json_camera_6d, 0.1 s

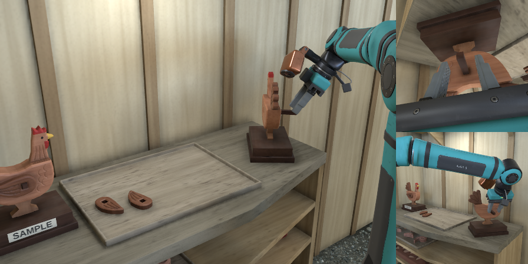R 295 -77 1278, -54 76 36, -6 39 -92, 42. Camera 565, -1 -92 -38
{"arm": {"position": [0.295, -0.077, 1.278], "rotation": [0.841, 0.517, 0.162, -0.060, 0.386, -0.921], "gripper": 0.042}}

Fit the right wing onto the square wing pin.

{"arm": {"position": [0.306, -0.076, 1.278], "rotation": [0.840, 0.517, 0.164, -0.059, 0.387, -0.920], "gripper": 0.042}}
